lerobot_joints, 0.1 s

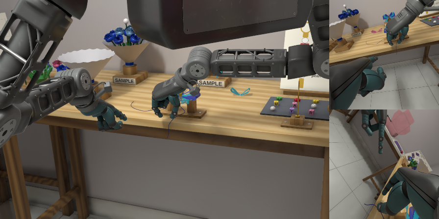R joints 5 33 -45 111 6 -48 -1, 448 -99 833, 33 -18 -93, 62 78 7, 11, tips 15 28 124, 15 65 126, 7 44 74, -10 40 66. L joints 2 41 -40 114 41 -52 14, 364 101 833, -23 -20 -95, -82 57 8, 0, tips 30 -82 89, 28 -146 93, 5 -41 64, -10 -38 59. Torso joints 448. Base. Camera -772 504 1348, 84 -41 -34, -46 -89 -6
{"right_j1.pos": 5.0, "right_j2.pos": 33.5, "right_j3.pos": -45.0, "right_j4.pos": 111.1, "right_j5.pos": 6.3, "right_j6.pos": -47.9, "right_j7.pos": -1.4, "right_grip.pos": 12, "right_thumb_x.pos": 14.9, "right_thumb_y.pos": 28.3, "right_thumb_z.pos": 124.4, "right_index_x.pos": 15.0, "right_index_y.pos": 65.4, "right_index_z.pos": 125.5, "right_middle_x.pos": 6.5, "right_middle_y.pos": 44.1, "right_middle_z.pos": 74.5, "right_ring_x.pos": -9.9, "right_ring_y.pos": 40.2, "right_ring_z.pos": 65.8, "left_j1.pos": 1.9, "left_j2.pos": 41.3, "left_j3.pos": -39.6, "left_j4.pos": 114.4, "left_j5.pos": 41.4, "left_j6.pos": -52.4, "left_j7.pos": 13.5, "left_grip.pos": 0, "left_thumb_x.pos": 30.3, "left_thumb_y.pos": -81.7, "left_thumb_z.pos": 89.2, "left_index_x.pos": 28.5, "left_index_y.pos": -146.5, "left_index_z.pos": 93.4, "left_middle_x.pos": 5.3, "left_middle_y.pos": -40.7, "left_middle_z.pos": 64.3, "left_ring_x.pos": -10.1, "left_ring_y.pos": -37.5, "left_ring_z.pos": 58.7, "t1.pos": 448.3, "forward.pos": 0.0, "left.pos": 0.0, "turn_left.pos": 0.0}

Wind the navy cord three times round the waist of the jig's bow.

{"right_j1.pos": 0.9, "right_j2.pos": 25.4, "right_j3.pos": -45.5, "right_j4.pos": 107.6, "right_j5.pos": -15.7, "right_j6.pos": -52.9, "right_j7.pos": 3.6, "right_grip.pos": 12, "right_thumb_x.pos": 15.1, "right_thumb_y.pos": 28.6, "right_thumb_z.pos": 124.4, "right_index_x.pos": 14.8, "right_index_y.pos": 65.8, "right_index_z.pos": 125.5, "right_middle_x.pos": 6.5, "right_middle_y.pos": 44.3, "right_middle_z.pos": 74.1, "right_ring_x.pos": -9.9, "right_ring_y.pos": 40.0, "right_ring_z.pos": 65.6, "left_j1.pos": 1.9, "left_j2.pos": 41.4, "left_j3.pos": -39.5, "left_j4.pos": 114.5, "left_j5.pos": 41.5, "left_j6.pos": -52.3, "left_j7.pos": 13.5, "left_grip.pos": 1, "left_thumb_x.pos": 30.3, "left_thumb_y.pos": -81.6, "left_thumb_z.pos": 89.3, "left_index_x.pos": 28.4, "left_index_y.pos": -146.4, "left_index_z.pos": 93.5, "left_middle_x.pos": 5.4, "left_middle_y.pos": -40.0, "left_middle_z.pos": 63.9, "left_ring_x.pos": -10.2, "left_ring_y.pos": -37.2, "left_ring_z.pos": 59.3, "t1.pos": 448.2, "forward.pos": 0.0, "left.pos": 0.0, "turn_left.pos": 0.0}
